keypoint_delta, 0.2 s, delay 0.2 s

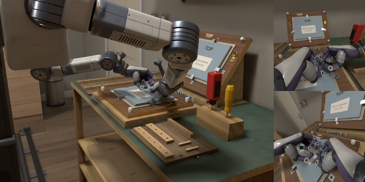R 61 397 1236, -66 55 52, 62 0 78, 0, tips 18 37 106, 20 51 108, 7 44 67, -10 41 60, -21 41 54. L 56 383 1244, 49 79 -38, -79 21 -57, 5, tips 18 -33 107, 18 -61 108, 6 -44 74, -10 -41 66, -22 -39 59. Base. Camera 493, 0 30 95, 100 0 0

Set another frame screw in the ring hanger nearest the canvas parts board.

R500500500t500502499i500497498m500500500r500500500l500500499 L497510499513487489512486490t500501500i500500500m500500500r500500500l500500500 B500500500
